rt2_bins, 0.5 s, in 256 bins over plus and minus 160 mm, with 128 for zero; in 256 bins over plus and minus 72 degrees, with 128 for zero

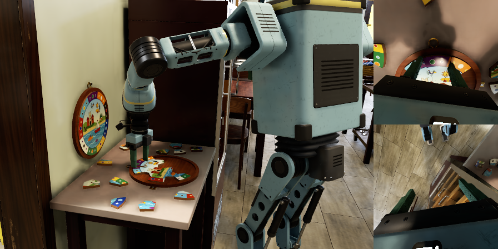R 286 -89 330, 0 0 -100, 0 100 0, 110. L 291 509 29, 0 0 -100, 47 -88 0, 63. Base. Camera -837 1025 569, 80 -52 -30, -53 -85 4

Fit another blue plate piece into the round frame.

0 128 128 128 128 128 128 0 127 129 137 128 128 128 97 128 128 128
